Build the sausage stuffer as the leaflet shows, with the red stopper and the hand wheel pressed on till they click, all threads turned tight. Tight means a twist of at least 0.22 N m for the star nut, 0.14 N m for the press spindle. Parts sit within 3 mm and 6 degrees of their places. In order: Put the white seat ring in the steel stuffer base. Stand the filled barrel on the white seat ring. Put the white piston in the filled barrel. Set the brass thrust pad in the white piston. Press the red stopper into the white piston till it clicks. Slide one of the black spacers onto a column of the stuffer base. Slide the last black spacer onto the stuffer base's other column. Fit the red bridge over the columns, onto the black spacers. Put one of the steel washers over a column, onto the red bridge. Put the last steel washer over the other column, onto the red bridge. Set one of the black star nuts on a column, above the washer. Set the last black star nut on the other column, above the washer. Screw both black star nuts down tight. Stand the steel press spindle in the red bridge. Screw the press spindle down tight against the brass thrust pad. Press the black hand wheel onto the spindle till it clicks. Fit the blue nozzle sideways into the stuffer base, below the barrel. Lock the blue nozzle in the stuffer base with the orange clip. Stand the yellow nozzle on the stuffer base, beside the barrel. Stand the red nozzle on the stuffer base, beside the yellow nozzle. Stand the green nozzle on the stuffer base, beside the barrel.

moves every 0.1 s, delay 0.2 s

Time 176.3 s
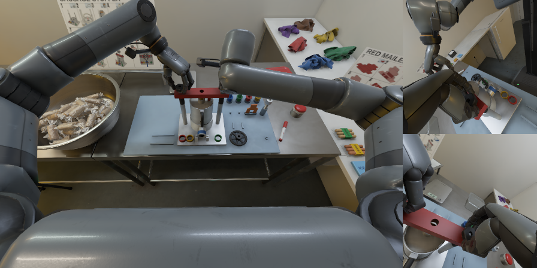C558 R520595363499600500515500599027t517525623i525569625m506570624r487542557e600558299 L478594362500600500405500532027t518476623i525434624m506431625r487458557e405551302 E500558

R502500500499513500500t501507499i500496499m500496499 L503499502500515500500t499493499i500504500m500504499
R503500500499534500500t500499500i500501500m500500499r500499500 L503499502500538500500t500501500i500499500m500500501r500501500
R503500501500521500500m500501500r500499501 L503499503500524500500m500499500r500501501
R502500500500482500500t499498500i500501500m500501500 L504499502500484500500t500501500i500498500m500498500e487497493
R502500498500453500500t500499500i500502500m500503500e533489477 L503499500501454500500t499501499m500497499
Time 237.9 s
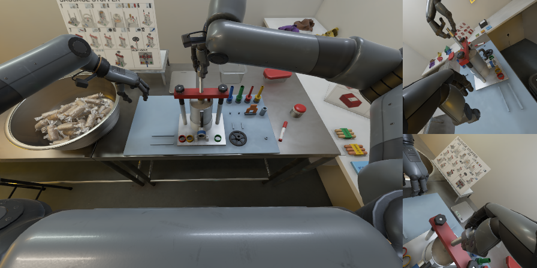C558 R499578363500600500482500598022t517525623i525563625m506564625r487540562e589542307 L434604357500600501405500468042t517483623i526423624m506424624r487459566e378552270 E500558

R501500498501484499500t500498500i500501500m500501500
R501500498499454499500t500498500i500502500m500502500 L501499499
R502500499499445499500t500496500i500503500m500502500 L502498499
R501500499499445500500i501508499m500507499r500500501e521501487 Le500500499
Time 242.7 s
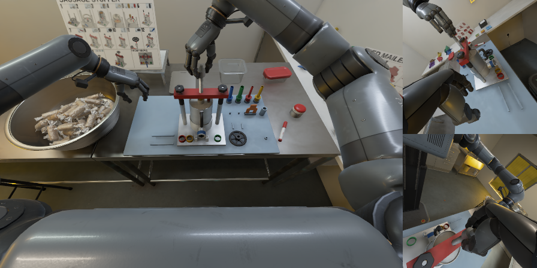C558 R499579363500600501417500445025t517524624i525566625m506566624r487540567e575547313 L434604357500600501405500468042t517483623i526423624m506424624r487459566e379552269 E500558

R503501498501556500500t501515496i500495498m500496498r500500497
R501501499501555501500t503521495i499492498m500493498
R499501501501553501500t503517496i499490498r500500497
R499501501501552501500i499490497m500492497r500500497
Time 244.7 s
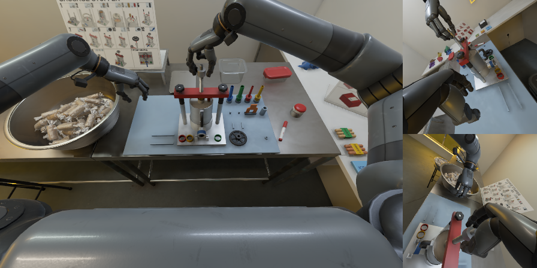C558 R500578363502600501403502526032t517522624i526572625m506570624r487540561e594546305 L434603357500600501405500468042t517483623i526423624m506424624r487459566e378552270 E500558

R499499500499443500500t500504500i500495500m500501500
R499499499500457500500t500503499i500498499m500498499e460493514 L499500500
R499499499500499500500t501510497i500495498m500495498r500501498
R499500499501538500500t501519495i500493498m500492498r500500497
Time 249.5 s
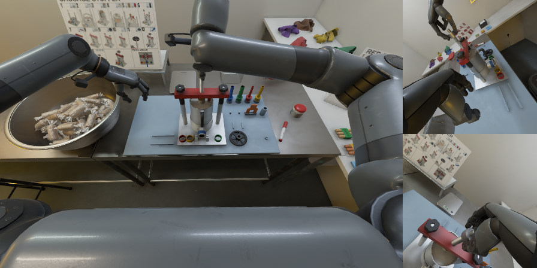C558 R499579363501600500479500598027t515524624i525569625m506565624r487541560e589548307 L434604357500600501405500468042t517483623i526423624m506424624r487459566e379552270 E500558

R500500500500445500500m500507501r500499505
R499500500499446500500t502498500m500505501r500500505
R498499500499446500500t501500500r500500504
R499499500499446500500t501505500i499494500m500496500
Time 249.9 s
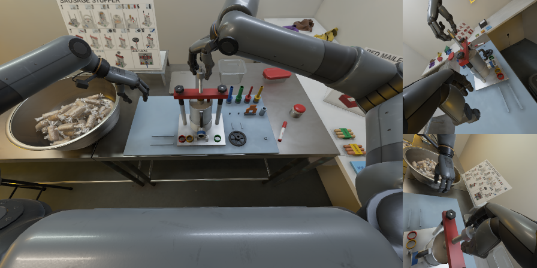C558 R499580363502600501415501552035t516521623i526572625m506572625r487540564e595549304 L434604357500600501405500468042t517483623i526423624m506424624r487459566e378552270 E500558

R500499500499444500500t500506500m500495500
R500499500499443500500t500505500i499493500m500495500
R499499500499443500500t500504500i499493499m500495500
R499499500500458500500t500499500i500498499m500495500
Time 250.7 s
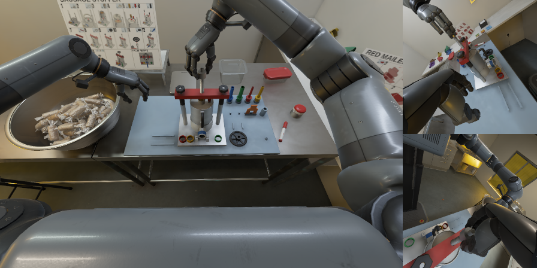C558 R499580363501600501406501466024t516524624i525565625m506564625r487540566e580550311 L434604357500600501405500468042t517483623i526423624m506424624r487459566e379552269 E500558

R500501499501556501500i499488497m500494497r500500497
R499501499501555501500i499487497m500493498r500500497
R499501498501554500500
R499501499501554500500t505518495m500494498r500500497
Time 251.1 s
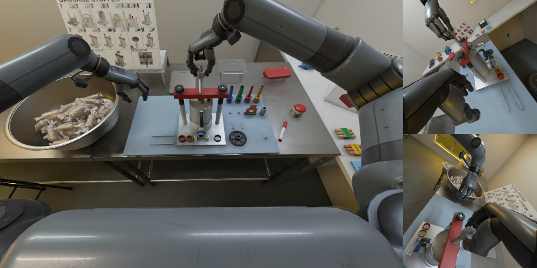C558 R499580363501600501410501544021t515527623i525566625m506563623r487540562e594548304 L434603357500600501405500468042t517483623i526423624m506424624r487459566e378552270 E500558

R499501499502555500500
R499501499502553500500r500501497
R499500500502534500500
R498500500501513500500e493495505
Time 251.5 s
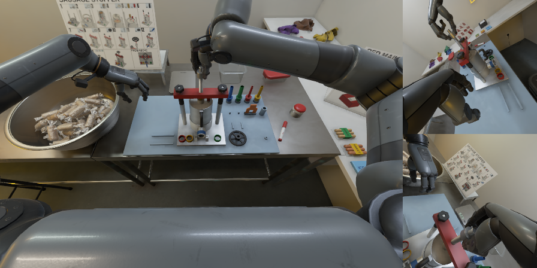C558 R499580363501600501467500594020t515527623i525566625m506562624r487541559e591547306 L434603357500600501405500468042t517483623i526423624m506424624r487459566e378552270 E500558

Rt506519495m500495498r500501499
hold
R498500500500504499500t504514497i499491498m500496499
R498500500500523499500t501505499i500497499m500499499
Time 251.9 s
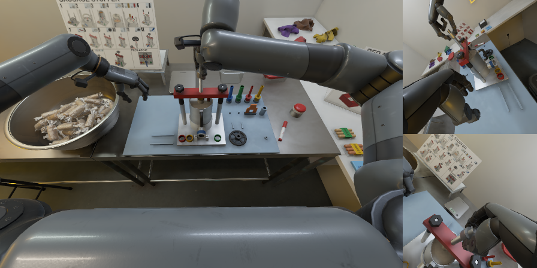C558 R499579363500600501478499598021t516527623i525566625m506562624r487542557e590545307 L434603357500600501405500468042t517483623i526423624m506424624r487459566e378552270 E500558

R498500500501536500500t499500500i500501500m500501500r500499501
R497500501501509500500t499499500i500501500m500501500
R497500501500469499500t500499500i500502500m500502500
R500500500499448499500t501499500i500503500m500502500e530500484
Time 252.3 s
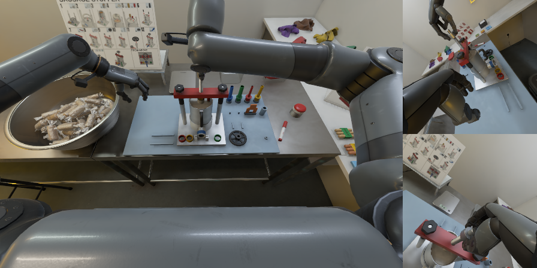C558 R499579363500600501504499600025t514524624i525567625m506564624r487541558e585546309 L434603357500600501405500468042t517483623i526423624m506424624r487459566e379552270 E500558

R502500499499444500500t501496500i501507500m500506500r500500501
R502499499500445500500t502496500i500505500m500507500r500499504 L502500500
R500500500500446500500t502498500i500502499m500505500r500499506
R498500501499447500500t501501500r500499506
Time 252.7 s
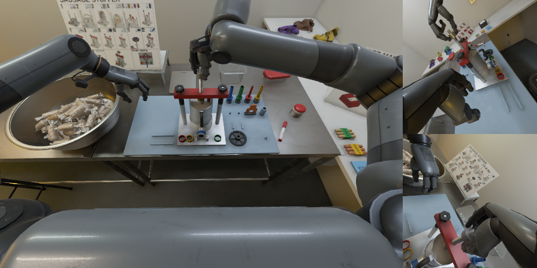C558 R499580363502600501432500574034t515520624i526573625m506570624r487541560e594546304 L434604357500600501405500468042t517483623i526423624m506424624r487459566e378552270 E500558

R499500500499447500500t501504500i500496499m500499500r500500505
R500499499499445500500t501506500i500495500m500496500
R499499500499444500500 L500500500
R499499500499443500500t500505500i500496500m500496500
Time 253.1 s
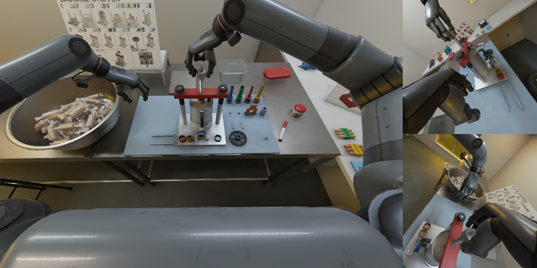C558 R499580363501600502401501514032t517522624i526570624m506571624r487540566e592548305 L434604357500600501405500468042t517483623i526423624m506424624r487459566e378552270 E500558

R498499499499446500500t500499500i500495500m500496500
R498500499500480499500i500500501m500496500e480495507 L498500500
R498500500500524499500i500501500m500496500
R502500499501550499500m500496501
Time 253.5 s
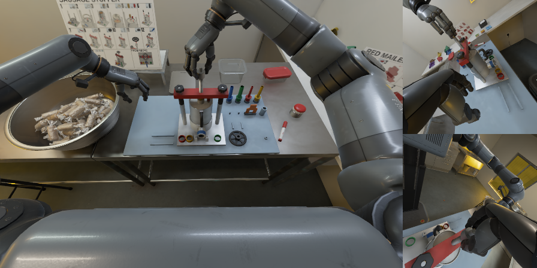C558 R499580363500600501416501445027t517522624i525565625m506565624r487540567e574548313 L434604357500600501405500468042t517483623i526423624m506424624r487459566e379552269 E500558

R503500497501556500500m500496500e546497480
R502501498501555501500m500495500
R499501500501553501500t500504500i500498500m500498499
R499502501500552500500t501511498i500495499m500493497r500500498e516497490 Le500500500
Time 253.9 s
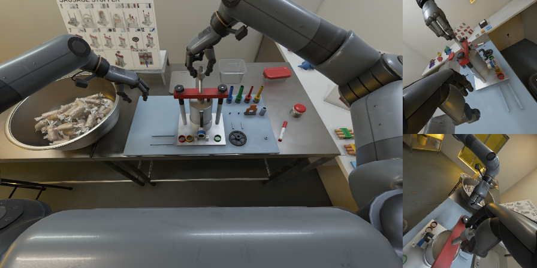C558 R498580363501600502402501518026t517523624i525567625m506564626r487540567e590547306 L434603357500600501405500468042t517483623i526423624m506424624r487459566e377552270 E500558

R500502501501552500500t501518496i499492498m500491496r500500497e505506496 Le500501500
R501501500502553501500t502520495i499492498m500490496
R500501500502555501500t502520495i499493498m500489496r500500497
R499501500501556500500t501511498i500496499m500493498r500500499
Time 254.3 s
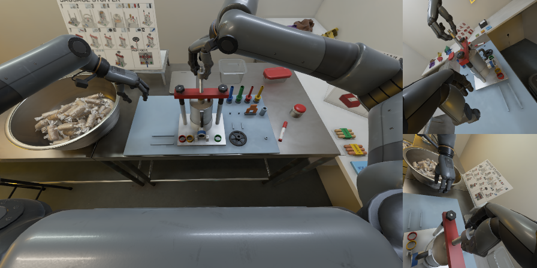C558 R499580363501600501441500581022t516525624i525564624m506563625r487540564e594548304 L434604357500600501405500468042t517483623i526423624m506424624r487459566e378552270 E500558

R499500500501557500500t500499500i500499500m500499500r500500501
R499500500501536499500t500498500i500501500m500500499r500500502
R499500499501493499500t501498500i500502500m500501499
R500500499500459499500t501498500i500502500m500501499e528499486
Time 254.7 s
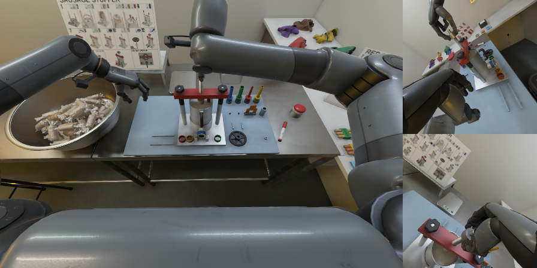C558 R499580363500600501508499600025t515523624i525565624m506565626r487540564e584548310 L434604357500600501405500468042t517483623i526423624m506424624r487459566e379552270 E500558

R502500498500445499500t501497500i500503500m500502500
R502499499499444500500t500496500i500505500m500508500r500500501
R500499500499445500500t500498500m500508499
R499500501499446500500t500501500i500503500r500500502
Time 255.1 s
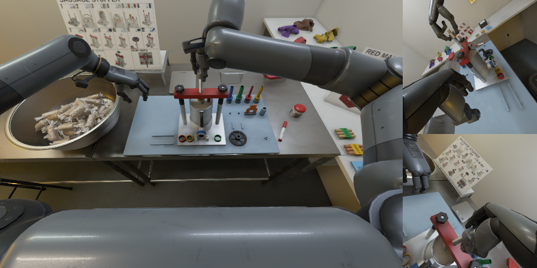C558 R498580363502600501450500587030t516521624i525567624m506567625r487540565e591548306 L434604357500600501405500468042t517483623i526423624m506424624r487459566e378552270 E500558

R499500501499446500500i500502500m500501500
R499499500499446500500t500506500i500497500m500496500
R500499499499445500500t500506500i500496500
R500499499499444500500t500506500i500496500m500495500
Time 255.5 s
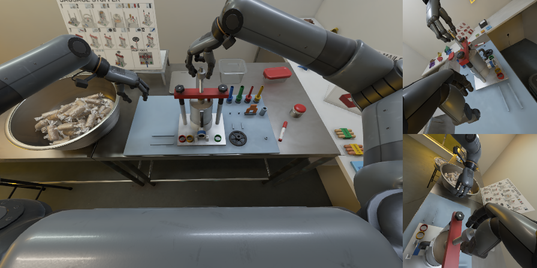C558 R499581363502600501401501516033t516522624i526571624m506573625r487540567e591549306 L434604357500600501405500468042t517483623i526423624m506424624r487459566e378552270 E500558

R499499500499443500500t500499500i500496500m500495500
R498499500499457500500i500496500m500495500
R498500500500498500500i500496500m500495500e497496502
R500501499501537499500i500498500m500495500e536501488
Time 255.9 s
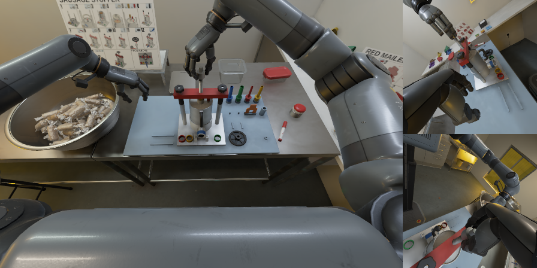C558 R499580363500600501417500444027t517522624i525566625m506566624r487540567e573549313 L434604357500600501405500468042t517483623i526423624m506424624r487459566e378552270 E500558

R503500498501553499500i500501500m500495500 L503498498
R503500498501556500500m500495500
R501501499501555501500t501504500i500499500m500499500
R500502500501553501500t501510498i500495499m500495497r500500499 L499501501
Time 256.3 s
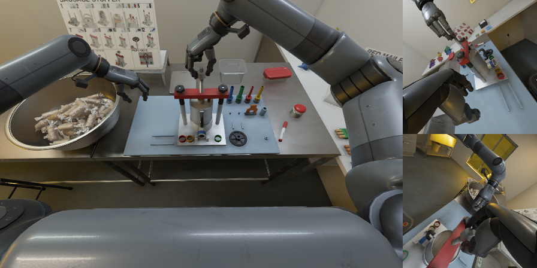C558 R498580363502600501400502506026t516522624i525566625m506563626r487540567e588549308 L434604357500600501405500468042t517483623i526423624m506424624r487459566e378552270 E500558

R500502501501552501500t502516496i499492498m500492496r500500497e513501492 L499501501e500501500
R501501501501552501500t502520494i499491497m500490495e501507499 Le500500500
R501500500501554501500t502519495m500490496r500500497
R500500500501554500500m500489496r500500497 L500499500
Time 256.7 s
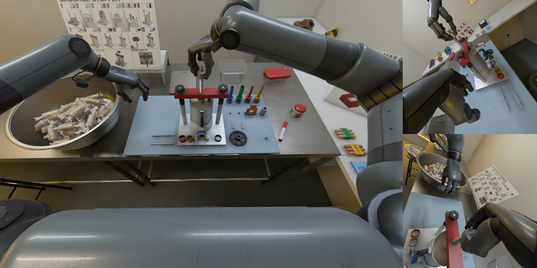C558 R499580363501600501432500573022t517525623i525563624m506563625r487540564e595549304 L434604357500600501405500468042t517483623i526423624m506424624r487459566e378552270 E500558

R499500500502538500500r500500497
Rr500500497
hold
Rr500501497
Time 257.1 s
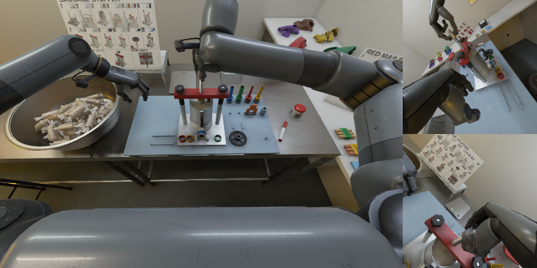C558 R499581363500600501478499598021t516525623i525563624m506563625r487540561e590549307 L434604357500600501405500468042t517483623i526423624m506424624r487459566e379552270 E500558

R500499500500502499500t502513497i500494498m500491496
R500500500500519500500t501506499i500497500m500496499r500500499
R500499500500538500500t499500500i500501500m500501500r500499502
R500499499500516500500t500499500
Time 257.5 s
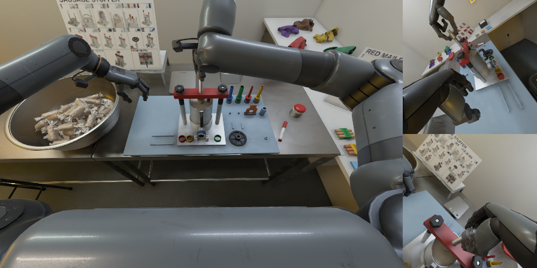C558 R499581363501600501482499598022t516525623i525563624m506563625r487541558e588549307 L434604357500600501405500468042t517483623i526423624m506424624r487459566e378552270 E500558

R499500499500476499500t500498500i500501500m500501500e517499492
R501500499499451500500t500498500i500502500m500501500
R503499498499444500500t500496500i501505500m500504499
R502499499500444500500i501506500m500508499r500500503
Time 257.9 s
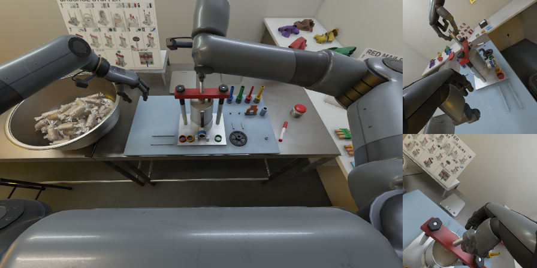C558 R499581363502600500472500596027t516522623i525565624m506566626r487540560e590549307 L434604357500600501405500468042t517483623i526423624m506424624r487459566e379552270 E500558

R500499500500446500500t501499500i500505500m500508499r500500505
R499500500499446500500t501501500m500503499r500500505
R499499500499446501500t501502500i500500501m500499500r500500504
R500498500499445501500t500506500i500496500m500495500
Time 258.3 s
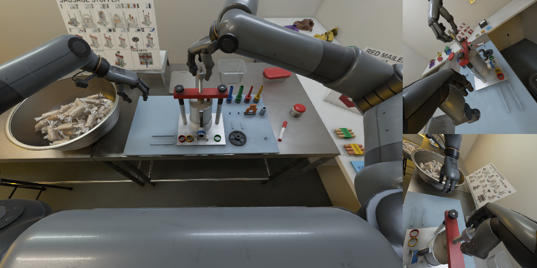C558 R499581363502600502411501546036t516520623i526571624m506574624r487540565e594550304 L434604357500600501405500468042t517483623i526423624m506424624r487459566e378552270 E500558

R500498500499444500500i500495500
R500499500499444500500t500505500i499494500m500495500
R499499500499444500500t500504500i500495500m500495500e449492519
R498500499499471499500t500499500i500499500m500495500
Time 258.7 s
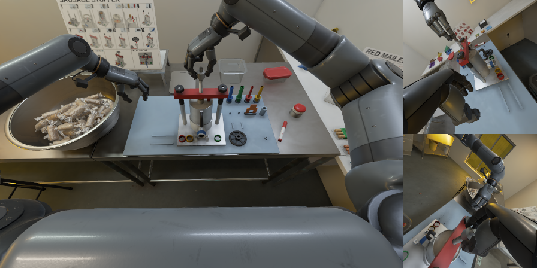C558 R499581363501600502403501477027t517525623i525568625m506569624r487540567e585551309 L434604357500600501405500468042t517483623i526423624m506424624r487459566e378552270 E500558

R499500499500512499500m500495500
R501501499501540499500m500495500
R503500499501548500500m500495500e542501483
R502500499500549501500m500498500
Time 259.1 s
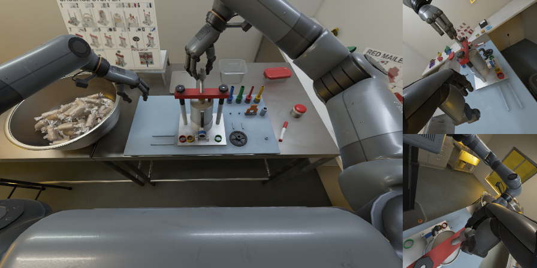C558 R499581363501600502408502461026t516522624i525566625m506563625r487540567e577550312 L434604357500600501405500468042t517483623i526423624m506424624r487459566e379552269 E500558

R500501500500550501500t501509499i500495499m500496498r500500499
R500502500501550500500t502515497i499492498m500492496r500500497
R501502500501550500500t502520495i499490497m500490495
R501501500501550501500r500500497 L501500500
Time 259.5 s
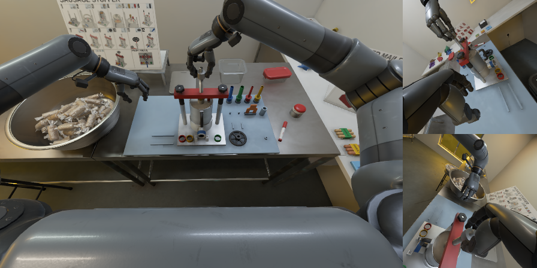C558 R499581363502600501408501539023t516524624i525564625m506563625r487540566e594549305 L434604357500600501405500468042t517483623i526423624m506424624r487459566e378552270 E500558

R501501500501550501500t502519495m500489496r500500497
R500501500501550500500i499491497r500500497
R500501500501550500500r500500497
R500500500502538500500
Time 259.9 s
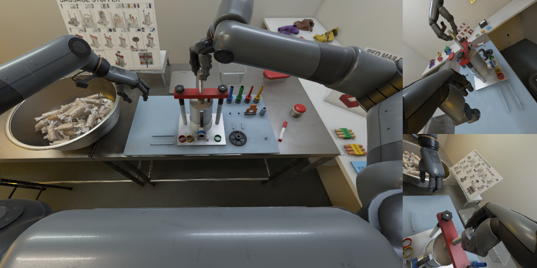C558 R499581363501600501449500586022t516526623i525564624m506564625r487540562e594548304 L434604357500600501405500468042t517483623i526423624m506424624r487459566e378552270 E500558

R500500500m500488495r500501497
R501500500500504499500
R501500500500501500500
Rt502513497i499494498m500491496r500501498
